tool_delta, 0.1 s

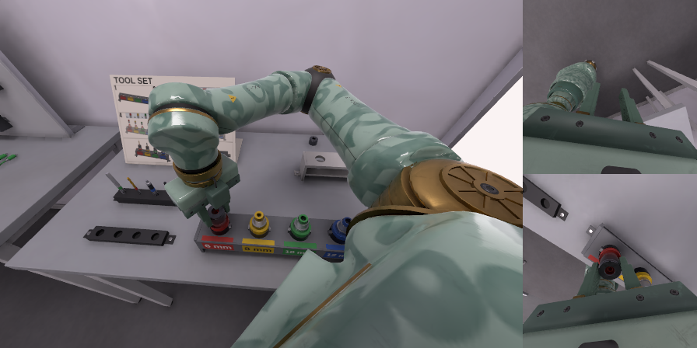R -94 319 195, 0 100 0, 69 0 73, 35. L -433 257 -217, 0 100 0, -68 0 74, 35. Base. Head -46 46. Camera 1310, 0 72 70, 100 0 0

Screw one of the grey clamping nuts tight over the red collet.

R499500499500500556465 L500500500
